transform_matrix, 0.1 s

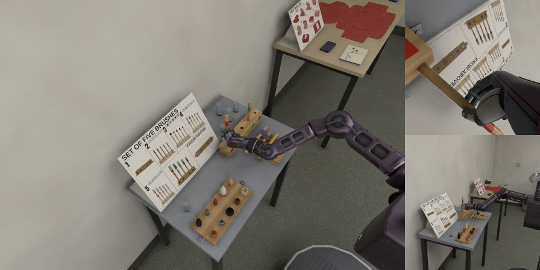R 721 -10 156, 93 -37 0, 37 93 -3, 10, tips 12 29 104, 20 51 105, 6 51 104, -8 36 47, -19 36 43. Base. Camera 212 546 1058, 49 -40 -77, -69 -72 -7
matrix: -0.008 0.372 0.928 0.721 -0.032 0.928 -0.372 -0.010 -0.999 -0.032 0.005 0.156; gripper: 0.010; thumb: 0.012 0.029 0.104; index: 0.020 0.051 0.105; middle: 0.006 0.051 0.104; ring: -0.008 0.036 0.047; little: -0.019 0.036 0.043
base: 0.000 0.000 0.000

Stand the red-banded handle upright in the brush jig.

matrix: 0.001 0.372 0.928 0.720 -0.023 0.928 -0.372 -0.009 -1.000 -0.021 0.010 0.136; gripper: 0.000; thumb: 0.014 0.042 0.100; index: 0.018 0.044 0.103; middle: 0.005 0.045 0.102; little: -0.018 0.035 0.043
